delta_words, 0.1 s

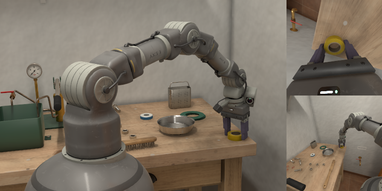R 327 591 1500, 7 99 7, -72 0 69, 61. Camera 609, -1 27 96, 100 4 0

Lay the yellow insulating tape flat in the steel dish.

R up 5 tipaway 0 close 6
